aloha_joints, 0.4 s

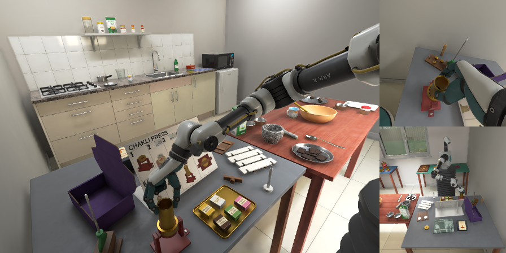R joints -22 64 107 65 -34 20, 396 -417 169, 4 31 -95, 100 -2 3, 38, tips 17 20 124, 24 73 125, 6 73 126, -10 43 56, -22 41 51. Torso joints 456. Base. Camera 431 -17 594, -26 -87 -41, -95 31 -5
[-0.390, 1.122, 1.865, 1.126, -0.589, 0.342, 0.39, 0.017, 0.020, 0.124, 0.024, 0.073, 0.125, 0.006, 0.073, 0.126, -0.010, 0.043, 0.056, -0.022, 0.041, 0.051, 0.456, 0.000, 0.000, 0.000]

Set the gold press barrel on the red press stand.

[-0.432, 0.918, 1.971, 0.367, -0.762, 1.164, 0.24, 0.017, 0.045, 0.117, 0.022, 0.060, 0.122, 0.005, 0.061, 0.122, -0.011, 0.042, 0.056, -0.021, 0.041, 0.051, 0.456, 0.000, 0.000, 0.000]
